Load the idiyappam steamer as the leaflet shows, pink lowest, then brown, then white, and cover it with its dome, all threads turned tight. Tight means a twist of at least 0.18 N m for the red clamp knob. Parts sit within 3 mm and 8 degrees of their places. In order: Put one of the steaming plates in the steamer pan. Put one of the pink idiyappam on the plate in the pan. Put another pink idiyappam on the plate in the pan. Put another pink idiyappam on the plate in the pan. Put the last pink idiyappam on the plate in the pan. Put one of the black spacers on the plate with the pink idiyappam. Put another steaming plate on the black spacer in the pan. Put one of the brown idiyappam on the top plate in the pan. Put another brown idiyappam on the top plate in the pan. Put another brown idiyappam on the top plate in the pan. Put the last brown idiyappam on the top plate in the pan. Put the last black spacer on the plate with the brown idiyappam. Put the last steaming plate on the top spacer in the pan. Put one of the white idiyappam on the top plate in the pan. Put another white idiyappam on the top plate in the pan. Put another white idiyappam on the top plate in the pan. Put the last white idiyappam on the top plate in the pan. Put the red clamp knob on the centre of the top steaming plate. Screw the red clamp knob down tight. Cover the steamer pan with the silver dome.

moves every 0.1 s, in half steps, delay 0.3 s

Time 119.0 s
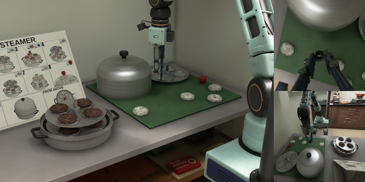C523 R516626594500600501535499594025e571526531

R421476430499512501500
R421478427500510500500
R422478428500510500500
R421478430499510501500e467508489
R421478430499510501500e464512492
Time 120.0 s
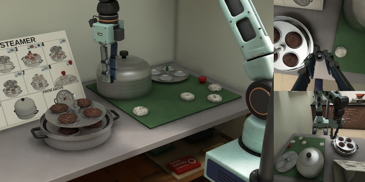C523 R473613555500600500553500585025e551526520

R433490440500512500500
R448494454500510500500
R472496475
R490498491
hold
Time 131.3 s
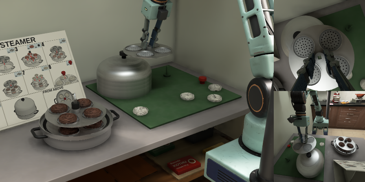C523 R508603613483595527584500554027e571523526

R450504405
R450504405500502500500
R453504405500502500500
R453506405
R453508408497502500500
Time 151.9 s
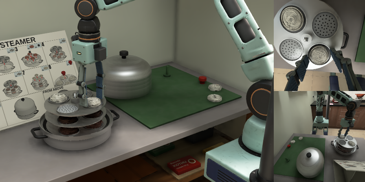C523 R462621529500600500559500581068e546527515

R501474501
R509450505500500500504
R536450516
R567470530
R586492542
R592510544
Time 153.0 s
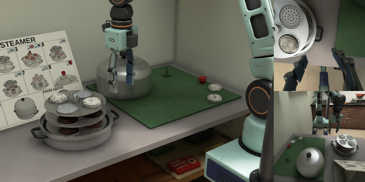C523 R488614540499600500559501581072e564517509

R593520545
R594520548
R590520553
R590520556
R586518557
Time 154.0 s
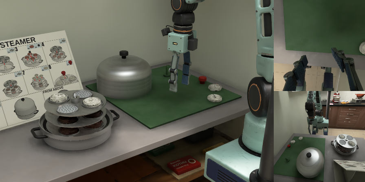C523 R538625568499600500559501581072e579513503

R580520563
R580520563
R580518563
R570516554
R552512541
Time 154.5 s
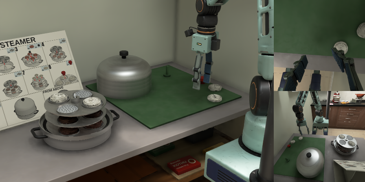C523 R560631585500600499559501581072e585515513

R527506521
R509502505
hold
hold
R499530499
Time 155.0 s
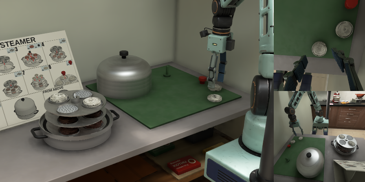C523 R574634596500600499559501581072e590519522

R499558499
R499562499
R500546500
R500532500
R500522500
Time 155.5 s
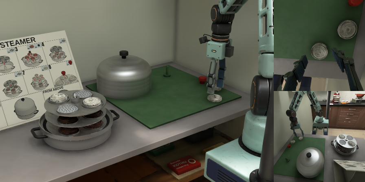C523 R574642596500600499558500581072e590521525

hold
R500502500
hold
R500500500500500500479
hold
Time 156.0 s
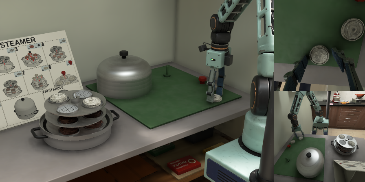C523 R574648595500600500559500581072e590523529

hold
hold
hold
hold
hold
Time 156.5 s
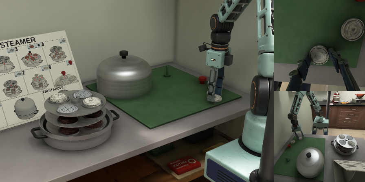C523 R574648595500600500559500581055e590523529

hold
R499474499
R494448495
R475438477500506500500
R451442459500510500500
R433456443500514500500
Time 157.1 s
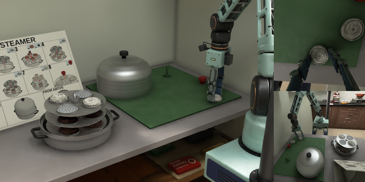C523 R574646595500600500559500581053e590523528

R424470435500516500500
R421478432500516500500
R421478435497516500500
R418476435497518500500
R418476438499518501500
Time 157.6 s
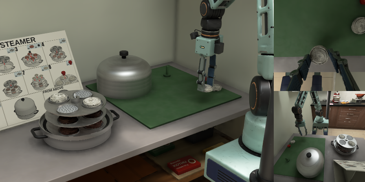C523 R560633584500600501566499575053e584516513

R414476440499516501500
R414478443499516501500
R413478447499516501500
R412476449499516501500
R409478452497516500500
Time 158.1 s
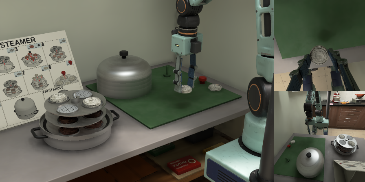C523 R538626567500600501578499563053e579513503

R408478453497518500500
R408478453499518501500e478506518
R409478452499516501500
R409478454500516500500
R406478452500516500500
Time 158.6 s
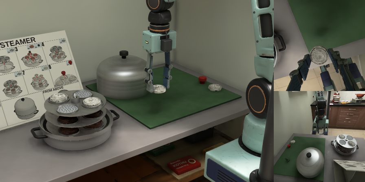C523 R513620553501600500587499550053e574513502

R408480453499518501500
R408482453500518503500
R408484453500516503500
R406484452499516501500
R408488453499516501500
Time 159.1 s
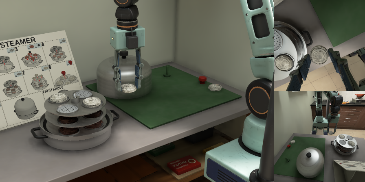C523 R488614540501600500594499535053e564516508

R406492452499516501500
R406496452500518500500
R408500453500518500500
R423504461500516503500
R443506471500512503500e456532498
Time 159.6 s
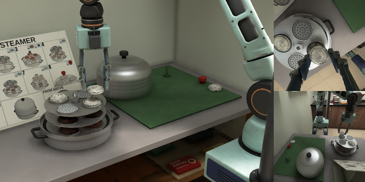C523 R463610528501600500598499520053e547524511

R471504485500508503500
R490502496
hold
hold
R500522500
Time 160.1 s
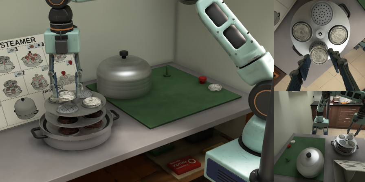C523 R445611519501600500600499507053e531534510

R500542500
R499542501
R500530500
R500518500
R500512500
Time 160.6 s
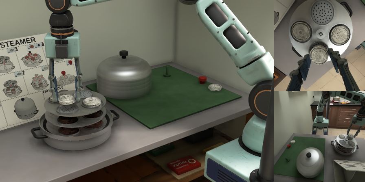C523 R445616519500600500600500507053e531534510

R500506500
R500502500500500500515
hold
hold
hold
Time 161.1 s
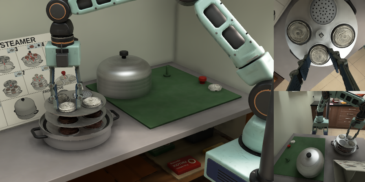C523 R444621519500600500600500507053e530535511

hold
hold
R501474501
R509448505500500500504
R533446524
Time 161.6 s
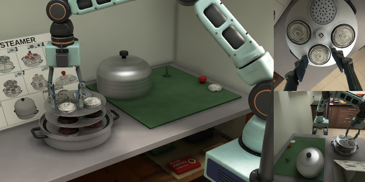C523 R444621519500600500600500507068e530535511

R559462547
R579482562
R583498563
R585508567
R586510569
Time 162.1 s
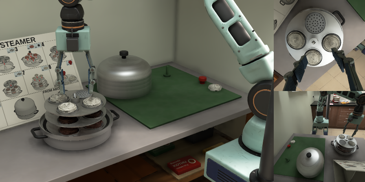C523 R454610526499600500600501507072e538529511

R585512567e554480508
R585514567
R585516567
R585516567
R585516564
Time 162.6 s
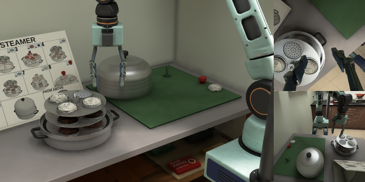C523 R477613544499600500600501507072e555521512

R583516566501500499500
R583516566
R585518567
R585518567
R585518567
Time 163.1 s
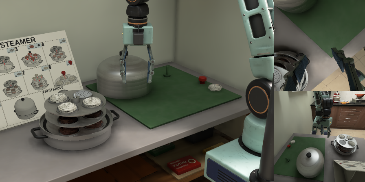C523 R500617561499600500600501507072e566517512

R586518566
R585518564
R583518566e527508527
R583518566
R585518567
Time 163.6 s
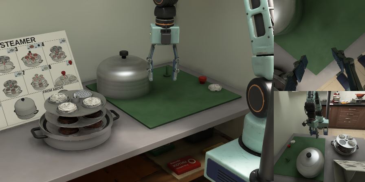C523 R524622579500600500600500507072e573517516

R583518566
R585518567
R586518566
R586518566
R585518567
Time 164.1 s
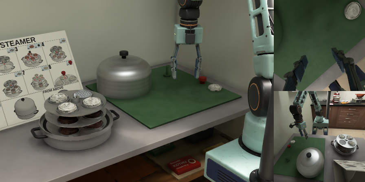C523 R547627597500600499600500507072e579520524

R583518566
R580516563
R571514555503500500500e532528534
R556512542
R530506524
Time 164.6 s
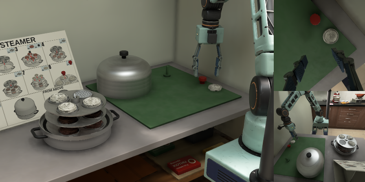C523 R570632615500600499600500507072e586527535

R509502508
hold
hold
R499530499
R497558497
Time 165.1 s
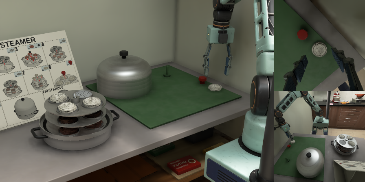C523 R580634622500600500600500507072e592533542

R499562499
R500546500
R500530500
R499522499
hold
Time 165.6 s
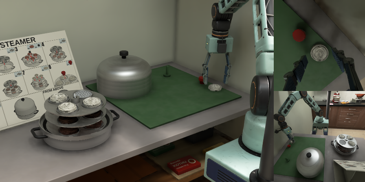C523 R580644622500600500600500507072e591535544

hold
hold
R501500499500500500479
hold
hold
hold
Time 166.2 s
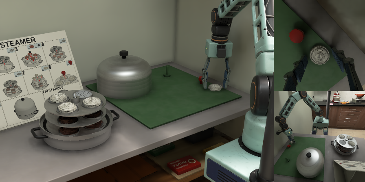C523 R579648622500600500600500507072e591537546

hold
hold
hold
hold
R499472501
